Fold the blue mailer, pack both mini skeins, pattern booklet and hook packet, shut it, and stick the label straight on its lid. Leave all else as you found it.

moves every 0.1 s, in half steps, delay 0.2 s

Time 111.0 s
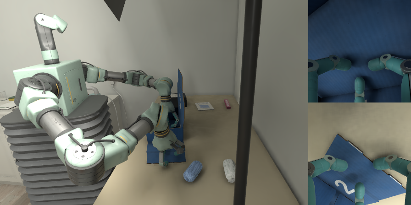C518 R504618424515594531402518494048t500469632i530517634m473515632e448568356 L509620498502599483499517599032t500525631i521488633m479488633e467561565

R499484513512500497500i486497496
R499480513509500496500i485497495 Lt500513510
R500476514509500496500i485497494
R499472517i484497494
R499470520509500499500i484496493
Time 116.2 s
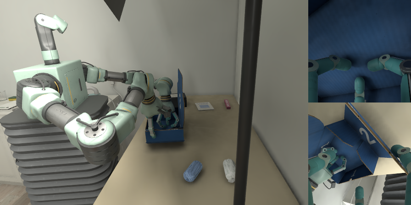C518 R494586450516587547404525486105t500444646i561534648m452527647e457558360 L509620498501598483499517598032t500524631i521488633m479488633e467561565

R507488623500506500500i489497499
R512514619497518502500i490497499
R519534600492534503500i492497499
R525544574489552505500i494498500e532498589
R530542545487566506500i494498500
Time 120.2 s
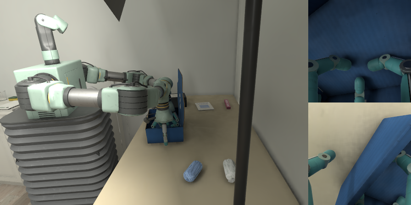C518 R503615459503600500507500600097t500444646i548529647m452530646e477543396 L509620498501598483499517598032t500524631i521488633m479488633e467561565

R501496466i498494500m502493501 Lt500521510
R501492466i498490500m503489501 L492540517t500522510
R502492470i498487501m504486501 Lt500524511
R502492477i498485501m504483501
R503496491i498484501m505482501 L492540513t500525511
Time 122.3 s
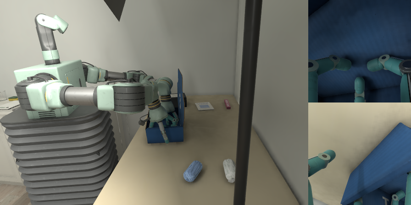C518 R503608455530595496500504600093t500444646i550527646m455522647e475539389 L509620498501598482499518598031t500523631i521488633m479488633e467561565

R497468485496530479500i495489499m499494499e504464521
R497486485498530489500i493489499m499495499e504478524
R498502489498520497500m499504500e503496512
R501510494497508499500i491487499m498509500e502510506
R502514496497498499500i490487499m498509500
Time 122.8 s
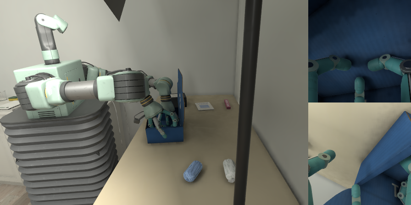C518 R503602453545588488516505599094t500444646i553529647m454517646e476531393 L509620498501598482499518598032t500524631i521488633m479488633e467561565

R504518495i490487499m498506500
R504522492i490487500
R504526492496500501500m500505501 Lt500529510
R504532492496504501500i491486500
R504536492495508503500
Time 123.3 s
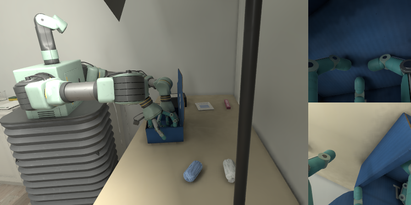C518 R502603453546588489517504598096t500444646i549529646m450525645e476533393 L509620498502598482500518598032t500524631i521488633m479488633e467561565

R503540493493510504500i492486500m506504502
R503538493493510507500m510502502
Ri494486501m515500503
R503526493493504507500i496487501m520498503
Rm524495503 Lt500528511
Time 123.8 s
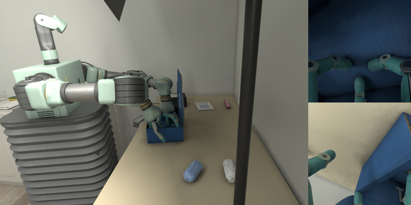C518 R503606453548587487522503597103t500444646i545527646m438533644e477535394 L509620498502598482500518598032t500524631i521488633m479488633e467561565

Ri497488500m526494503
Ri498488500m529492503
Rm531491502
Ri498489500m533490502
Rm535489501 Lt500528510
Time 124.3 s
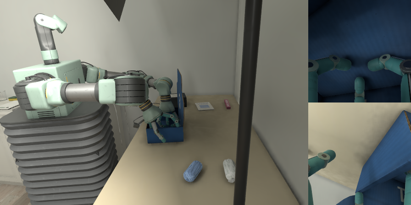C518 R503606453549586486524502597103t500444646i546526647m440534645e477536395 L509620498502598482500518598032t500524631i521488633m479488633e467561565

Ri497490500m536488500
Rm538487500
R497526492i496491500m539486499 Lt500527510
Rm541485498
Rm542484497
Ri495492500m543483496
Rm545482495
Ri494493500m546482495
Rm546481494
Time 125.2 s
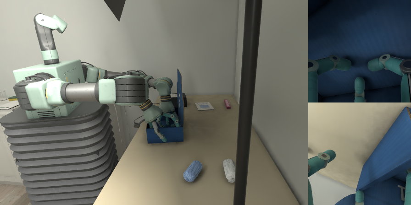C518 R504606453550585486523502597102t500444646i550526647m444533646e477535395 L509620498502598482500518598032t500524631i521488633m479488633e467561565

hold
Ri493494500m546481493
hold
Ri492494500m546480492
Ri492494500m546480492 Lt500526510
hold
Ri492495500
hold
Ri492495500
R490526492 Lt500532509i505497500m495497500
R489510498494506521500m545479492 L491540516t500541509i512493507m488493507
R488490501495510522500 Lt500548511i515492512m485491512
R487468506498510526500i494494500 L492538517t500560508i521488512m479488512
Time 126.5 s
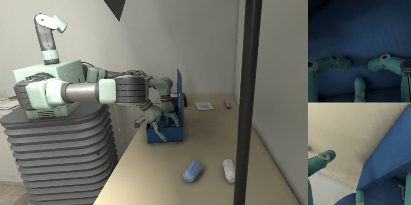C518 R504606453551585486523502597100t500444646i547528647m445533646e477535395 L509620498502598482500518598035t500524631i523487633m477487633e467561565

R483446507500508529500i496495500 L491534518t500566505i527484509m476486508
R477424501505500537500i498496500m532483493 L489526517t500571498i540477504m465480503
R472404487509492542500i500497500m516491496 L487506516t500574492i544476497m464480497
R468396459511490538500i501497499m478508506 L483468518m467482493
R461404427510490534500i501496499m467513507e457452399 L483428518i505497498m470485489
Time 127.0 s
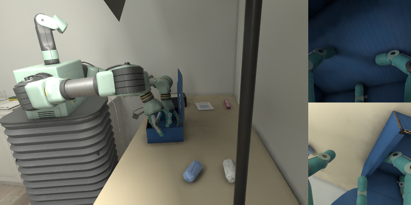C518 R501597453537592486527504596068t500444646i544527647m487514639e476528395 L509618498501598481500519598096t500541637i558466648m448469649e467560565

R456424402508494526500i503501500m469513506 L481398515t500548486i492504502m477490489
R453440385507498522500i504504500m482508501 L480360506t500497503i490506504m498500498
R449456373507500517500 L463356513499500498500t500476514i494504502m508505503
R449468366507500517500m496502500 L446372526504500499500t500472515i497502501m514507506
R451480365505500518500 L422404549510500501500t500482508m512506505
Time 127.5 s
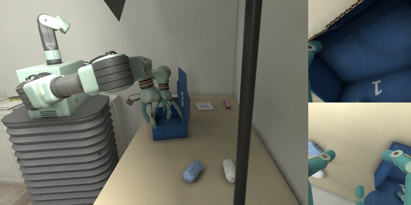C518 R494581438518598493521503598092t500444646i547526647m455527647e468517376 L506601501500598480498520598142t500603634i568461646m419454641e467552570

R452488366505500518500 L405432570514500503500t500492503
R453496368505500518500 L393454585517500501500t500495501
R455500374505500518500 L387464590518500502500
R460502390504500514500 L385466591520500501500
R468502411503500512500 L385468588518500502500
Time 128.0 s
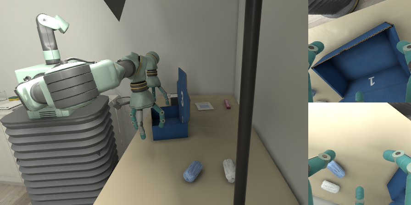C518 R484578412506600498521501598095t500444646i548527646m452528647e451518352 L491585512500599487499513599139t500578646i566462646m432461646e461540580

R480502444 L400472578517500501500
R488500472 L419478563513500501500
L450486540508500502500
hold
L490496507
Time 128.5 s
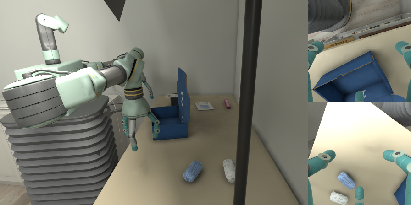C518 R478579398500600500521500598095t500444646i548527646m452528647e437522341 L471579528500600498498502600138t500577646i566462646m433461646e449534593

hold
hold
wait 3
R497496499 L497498502
R496496498
hold
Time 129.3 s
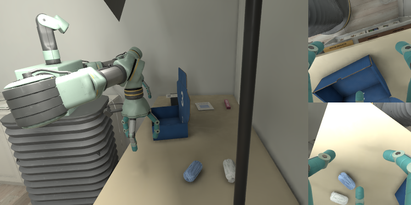C518 R478579398500600500521500598095t500444646i548527646m452528647e437522341 L469579529499600499498501600138t500577646i566462646m433461646e447533595

L496498501
hold
hold
hold
B500501498
B500502490
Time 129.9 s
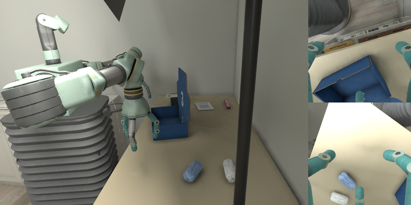C518 R478579397500600500521500598095t500444646i548527646m452528647e437522340 L469579530499600499498501600138t500577646i566462646m433461646e447533595

B499505479
B498508466
B498512454
B498514443
B498517434
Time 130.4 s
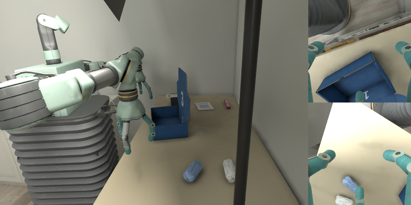C518 R473579393499600500527500596095t500444646i548527646m452528647e430522339 L472579526499600500505500600138t500577646i566462646m433461646e453533593

B498518426
B498520420
B498521416
B497521414
B498521413
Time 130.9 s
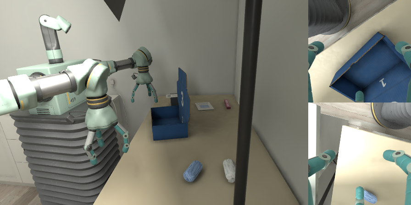C518 R451579381499600500550500587095t500444646i548527646m452528647e398522339 L482579510499600500529500596138t500577646i566462646m433461646e478533581

B498521415
B498520420
B497518426
B498516433
B498515441
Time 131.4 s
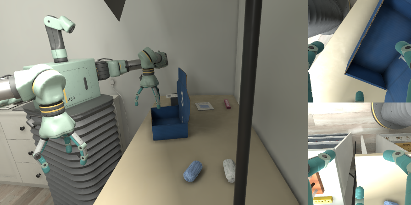C518 R422579375500600500572500569095t500444646i548527646m452528647e359522349 L489579489499600500555501584138t500577646i566462646m433461646e506533558

B498512452
B498509464
B499506476
hold
hold
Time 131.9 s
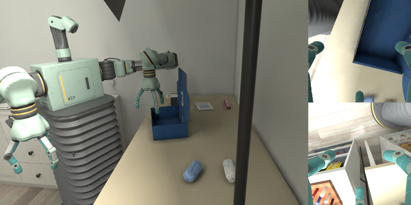C518 R404579375500600500583500556095t500444646i548527646m452528647e336522362 L490579476499600500568501573138t500577646i566462646m433461646e519533539

hold
hold
hold
hold
L505484526499512498500
L512468550498524497500
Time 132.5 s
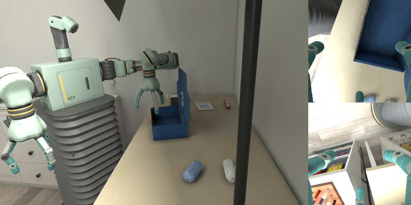C518 R403579375500600500584500555095t500444646i548527646m452528647e334522363 L490579475499600500569500572138t500577646i566462646m433461646e520533537

L520446585497540495500
L526432608497552492500
L530428624497560492500
L531436633496566491500
L531458640496570491500
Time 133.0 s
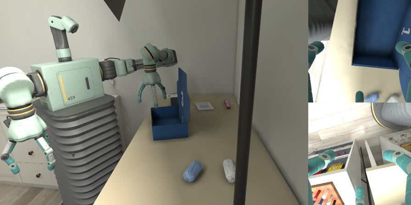C518 R403579375500600500584500555095t500444646i548527646m452528647e334522363 L492573485501600499580500559138t500577646i566462646m433461646e518529549

L528484644496572491500
L526516644498574489500
L522544639498572489500
L518568632498570489500
L516582626499566491500
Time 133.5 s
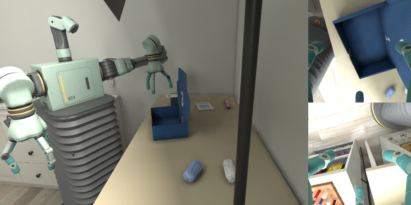C518 R403579375500600500584500555095t500444646i548527646m452528647e334522363 L499565512506600493598495518138t500577646i566462646m433461646e504530582

L519586622499566491500e354556609
L526586619498566489500e357542588
L547576615496570491500e375528568
L571566607495572489500e407510545
L598544593495572489500e457496519
